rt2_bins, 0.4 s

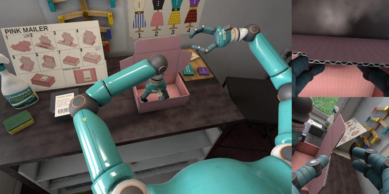R 628 -142 247, 17 98 -15, 83 -6 55, 36, tips 0 -27 145, 12 27 146, -12 26 147. L 513 52 20, 6 -1 -100, -2 100 -1, 50, tips 0 34 146, 12 -33 147, -12 -33 146. Base. Camera 3 216 662, 64 -15 -75, -22 -98 1

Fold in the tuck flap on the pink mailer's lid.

0 130 175 127 127 121 128 181 128 128 128 128 128 128 128 128 128 128 128 128 128 128 128 136 128 128 128 128 128 128 128 128 128 128 128 128
